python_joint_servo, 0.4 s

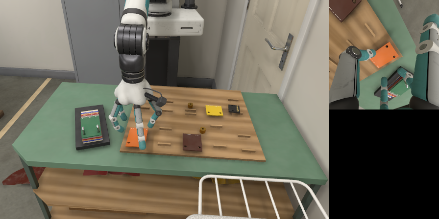R joints 10 54 68 0 58 89, 723 -121 74, 0 0 -100, -17 -99 0, 74, tips 0 -45 146, 112 -37 130, 27 36 147, -26 37 147, -113 -37 129. Torso joints 712. Base. Camera 1319 -119 540, -81 12 -57, 12 99 3
arm.servo_j([0.182, 0.937, 1.188, 0.000, 1.012, 1.559])
arm.gripper.move(0.074)
arm.move_thumb(0.000, -0.045, 0.146)
arm.move_index(0.112, -0.037, 0.130)
arm.move_middle(0.027, 0.036, 0.147)
arm.move_ring(-0.026, 0.037, 0.147)
arm.move_little(-0.113, -0.037, 0.129)
torso.move(0.712)
base.move(0.000, 0.000, 0.000)

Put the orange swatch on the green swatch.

arm.servo_j([0.182, 0.998, 1.180, 0.000, 0.960, 1.569])
arm.move_index(0.113, -0.036, 0.129)
arm.move_ring(-0.026, 0.036, 0.147)
